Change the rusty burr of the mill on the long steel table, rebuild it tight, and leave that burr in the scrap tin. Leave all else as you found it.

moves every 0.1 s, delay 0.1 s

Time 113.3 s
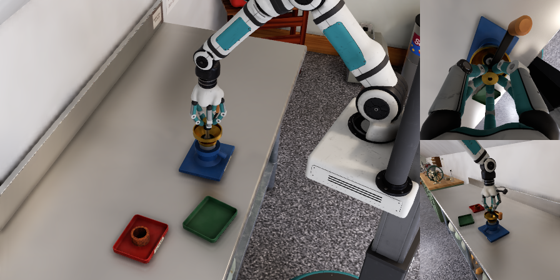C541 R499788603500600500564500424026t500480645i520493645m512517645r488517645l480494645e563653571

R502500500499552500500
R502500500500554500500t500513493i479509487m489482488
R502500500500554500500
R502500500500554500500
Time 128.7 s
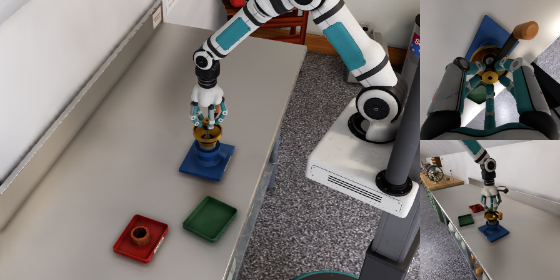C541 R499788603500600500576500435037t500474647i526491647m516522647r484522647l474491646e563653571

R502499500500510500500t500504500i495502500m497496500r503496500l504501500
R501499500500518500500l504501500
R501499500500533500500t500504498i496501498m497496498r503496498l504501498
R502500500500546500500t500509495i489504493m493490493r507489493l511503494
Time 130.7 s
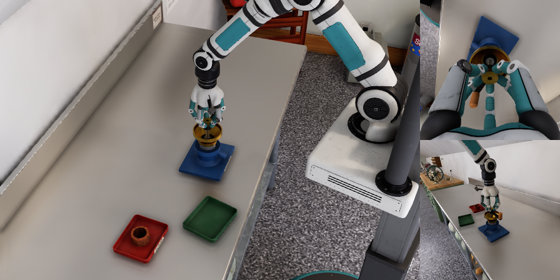C541 R499789603500600500439500580026t500479646i519493645m512517645r488517645l480494645e563654571

R502498500500554500500
R502498500500554500500
R502498500500554500500
R502498500500554500500
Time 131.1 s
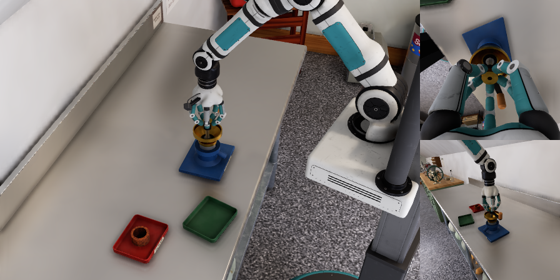C541 R499789603500600500515500599026t500479646i519493645m512517645r488517645l480494645e563654571

R502498500501553500500
R502498500501553500500
R502498500500554500500
R502498500500554500500
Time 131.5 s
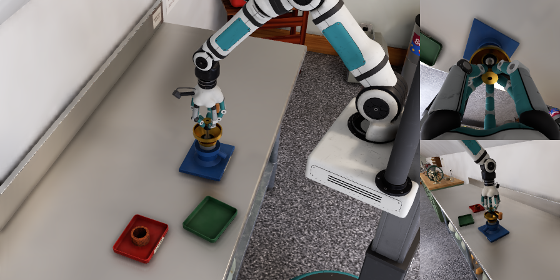C541 R499789603500600500581499559026t500479646i519493645m512517645r488517645l480494645e563654571

R502498500500550500500
R502498500500545501500
R502498500500537501500
R502498500500527500500t500513494i486507492m489487491r510485491l515503493
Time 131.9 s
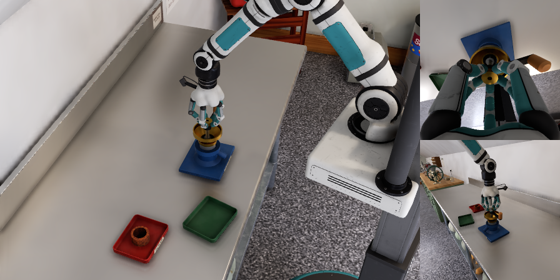C541 R499789603500600500600500493026t500479646i519493645m512517645r488517645l480494645e563653571

R501498500500516500500t500511494i488507493m491489492r508487492l513502494
Rt500510495i489506494m491490493r508488493l512502494
Rm492490494
Ri490505495r508489493l511502495
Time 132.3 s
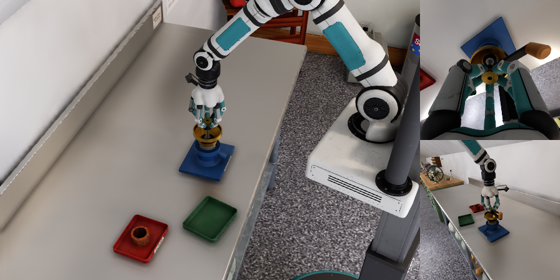C541 R499789603500600500596500473026t500479646i520494645m512517645r487517646l480493645e563653571

Rt500509495r507489493
R502498500500499500500t500505498i495502498m496495497r504495497l505501498
R502498500500498500500t500499500i499500500m500500499r500499500l501500500
R501499500500493500500i501500500m500501500r500501500l499500500
R501499500500487500500
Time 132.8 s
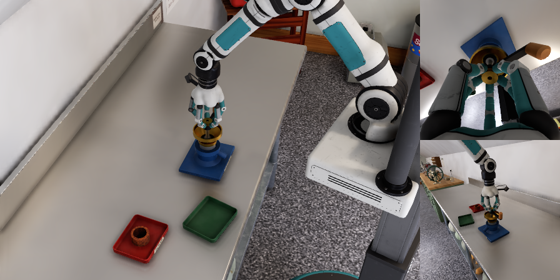C541 R499789603500600500597500476029t500477646i521493646m513518646r487518646l479493646e563653571

R502499500500474500500t500500499m500500499r500501499l499500499
R502499500500458500500t500499500i501499500m501500500r499501500l498500500
R502499501500449500500t500496500i503498499m503503500r498503500l496499500
R501499501500447500500i503498499
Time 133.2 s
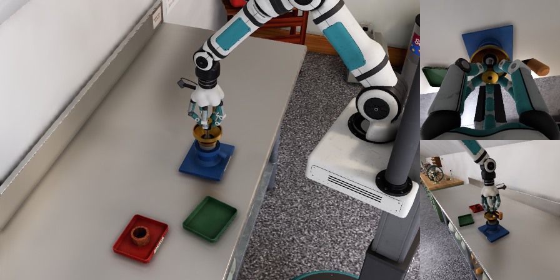C541 R499789603500600500597500522031t500476646i523493646m513519645r486519646l477492645e563653571

R501499500500446500500t500497500m502502500l498499500
R502499500500446500500t500498500i502499501r499502500l499500501
R502499500500446500500i502499501m501501501l499500501
R502499501500446500500r499502500l499500501
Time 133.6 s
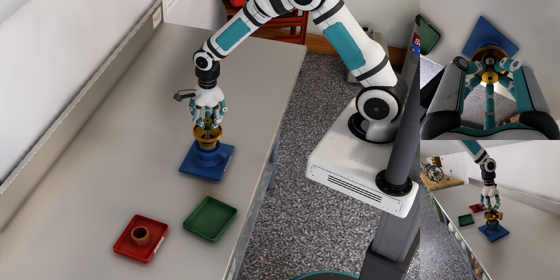C541 R499789603500600500552500585038t500472646i526492646m516522646r484522646l474492646e563653570

R501499500500446500500
R501499500500446500500l499500500
R502499500500446500500
R502499501500446500500
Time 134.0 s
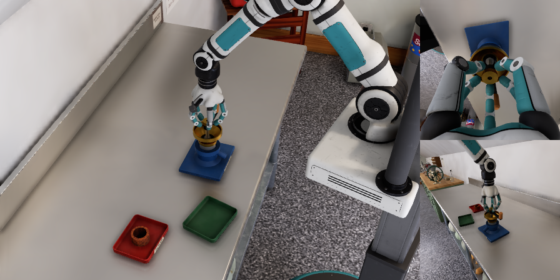C541 R499789603500600501475499597041t500472646i527491646m516523647r483523646l473492646e563653570

R502499501500446500500
R501499500500446500500
R501499500500447500500
R501499500500447500500
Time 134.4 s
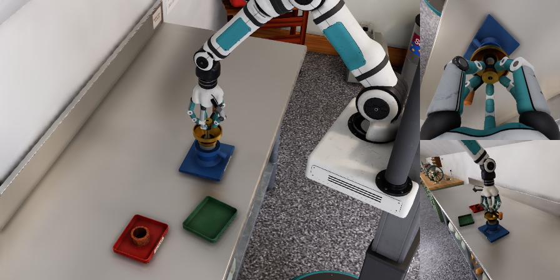C541 R499789603500600500413500550041t500472646i527491646m516523647r483523646l473492646e563653570

R502499500500446500500
R502499500500446500500
R501499501500446500500
R501499501500446500500
